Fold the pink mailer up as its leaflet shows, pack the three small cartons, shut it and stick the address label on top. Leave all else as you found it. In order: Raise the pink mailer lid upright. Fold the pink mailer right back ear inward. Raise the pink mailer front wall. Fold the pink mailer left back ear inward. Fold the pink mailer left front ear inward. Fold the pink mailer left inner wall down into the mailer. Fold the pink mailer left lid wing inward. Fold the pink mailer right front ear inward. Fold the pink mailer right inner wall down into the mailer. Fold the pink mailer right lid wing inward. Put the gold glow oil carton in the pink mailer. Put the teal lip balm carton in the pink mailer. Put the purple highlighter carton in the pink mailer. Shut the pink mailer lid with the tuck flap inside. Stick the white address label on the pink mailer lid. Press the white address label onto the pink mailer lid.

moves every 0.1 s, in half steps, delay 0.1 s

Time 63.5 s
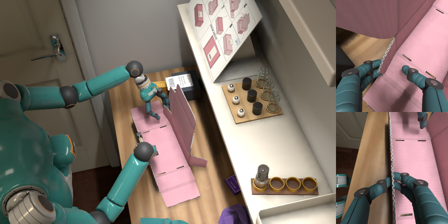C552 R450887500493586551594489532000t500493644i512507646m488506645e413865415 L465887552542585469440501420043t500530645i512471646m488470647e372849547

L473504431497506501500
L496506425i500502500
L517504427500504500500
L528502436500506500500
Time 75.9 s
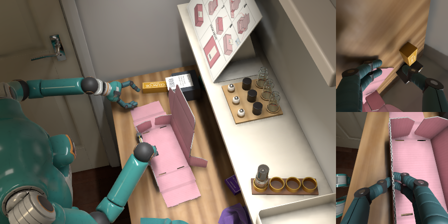C552 R451887499493586551594489531000t500494644i512507646m488507645e413865415 L436888577573564524532437571043t500531645i512471646m488471647e319849559

L492492516433448511500
L494494511430446512500
L498494506430446512500
L503494497432446513500
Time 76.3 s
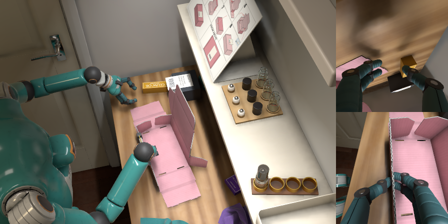C552 R451887499493586551594489531000t500494644i512507646m488507645e413865415 L434886580561578515505478597043t500531645i512471646m488471647e326851559

L508498484432448513500
L512500470430448512500i500499500m500499500
L516502465430448512500
L516506465433448511500e543522473
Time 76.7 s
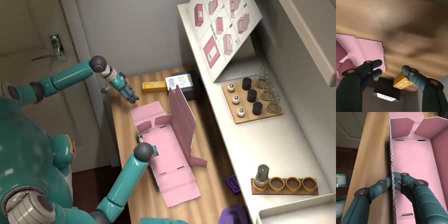C552 R451887499493586551594489531000t500494644i512507646m488507645e413865415 L435885575552585493467527590043t500531645i512471646m488470647e336853557

L515512475433446511500e540522469
L512518489437450512500
L509524499459468507500
L504532501484488503500
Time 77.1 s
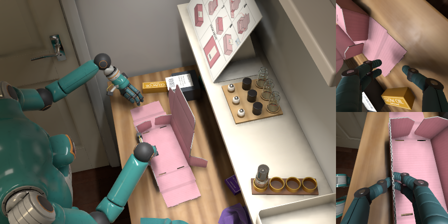C552 R451887499493586551594489531000t500494644i512507646m488507645e413865415 L438887569552581471436559549044t500531645i512470646m488470647e344857552

L501524503
Lt500501500
hold
Lt500504501
L503506499
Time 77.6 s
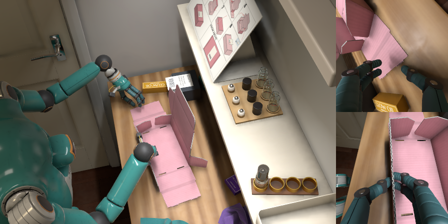C552 R451887499493586551594489531000t500494644i512507646m488507645e413865415 L438890569552579468433561541041t500528645i512470646m488470647e345858550

L502502488500500500500t500505501
L501500473500498500500t500505501
L505502466t500505501
L511502468t500504501
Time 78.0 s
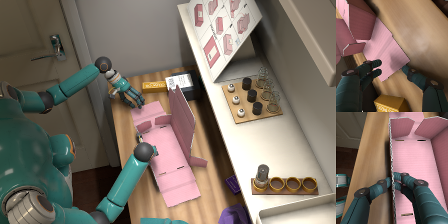C552 R451887499493586551594489531000t500494644i512507646m488507645e413865415 L438889566553579469432561540044t500532645i512470646m488470647e344859549

L510500472
L508496477t500499501
L505490479t500495500
L506484477t500492500
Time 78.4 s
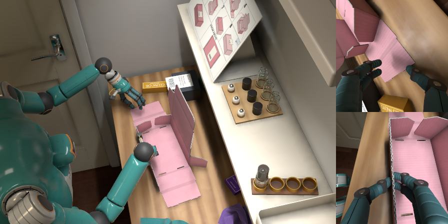C552 R451887499493586551594489531000t500494644i512507645m488507645e413865415 L439887564552580471432560542054t500541647i512470646m488470647e344859549

L508478475t500488499
L510476472t500485499
L512476466t500482498
L514480458t500480497
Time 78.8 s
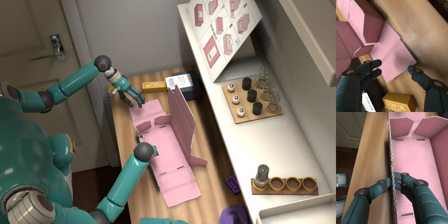C552 R451887499493586551594489531000t500494643i512507646m488507645e413865415 L439882562552580471432559543056t500543647i512470646m488470647e344858550

L518486455t500478497
L519492450t500477497
L521500446t500479497
L521504452497502497500t500489499
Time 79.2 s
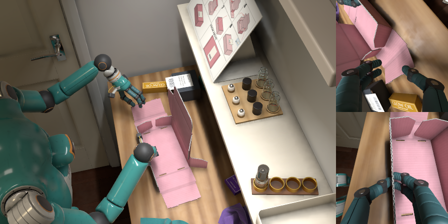C552 R451887499493586551594489531000t500494643i512508646m488507645e413865414 L441878555551581470432559543038t500525644i512470646m488470647e346858550

L503484484526520492500t500506501e497500501
L488482498552542490500t500511502
L478490516565552491500t500510502
L471500534567552489500
